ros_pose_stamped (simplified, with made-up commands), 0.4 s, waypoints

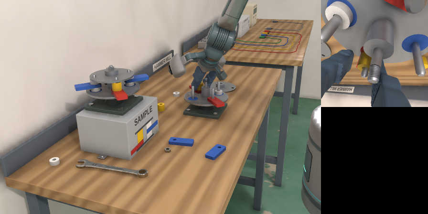R 576 -210 85, 45 -36 -82, 63 78 1, 37. Camera 174 982 530, 39 -84 -39, -91 -40 -4
pose: {position: {x: 0.5764, y: -0.2096, z: 0.0847}, orientation: {x: 0.317, y: 0.898, z: -0.098, w: 0.288}}
gripper: {position: 0.0371}

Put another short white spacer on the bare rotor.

pose: {position: {x: 0.6188, y: -0.1150, z: 0.1827}, orientation: {x: 0.245, y: 0.900, z: -0.064, w: 0.355}}
